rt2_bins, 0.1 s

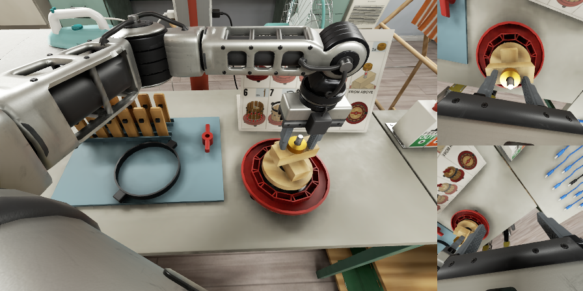R 561 -273 301, 0 0 -100, 0 -100 0, 110. L 448 4 164, 0 0 -100, 46 -89 0, 52. Base. Head 26 52. Camera 108 33 526, 56 27 -78, 43 -90 0

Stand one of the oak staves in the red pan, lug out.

0 128 128 128 128 128 128 0 128 129 134 128 128 128 135 128 128 128 128 128
